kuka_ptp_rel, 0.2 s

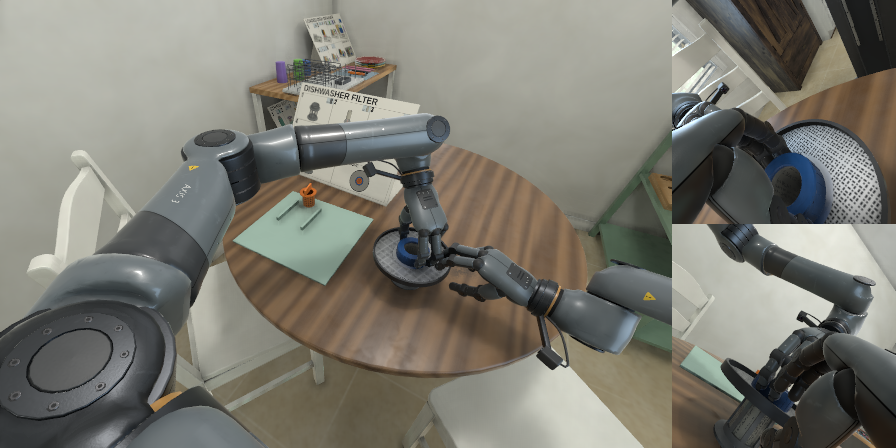R joints 82 56 -99 90 -144 -37 -130, 540 41 86, 14 73 -67, 11 66 75, 38, tips 17 20 123, 26 73 124, 6 74 124, -13 40 67. L joints 78 53 -69 80 127 -87 -87, 563 126 93, 0 0 -100, 62 78 0, 59, tips 18 -8 124, 27 -84 125, 6 -83 124, -14 -43 56. Torso joints 526. Base. Head 32 41. Camera 121 45 527, 64 40 -66, 53 -85 0

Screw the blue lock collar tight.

R: PTP_REL {A1 -0.36, A2 -1.14, A3 0.15, A4 -1.36, A5 -0.17, A6 -0.21, A7 0.07}
R: GRIP(30.0)
R: SET_index({index_x -0.1, index_y -1.1, index_z -0.1})
R: SET_middle({middle_x 0.0, middle_y -1.5, middle_z 0.0})
L: PTP_REL {A1 0.00, A2 0.02, A3 0.00, A4 0.05, A5 0.00, A6 0.02, A7 0.02}
L: GRIP(44.6)
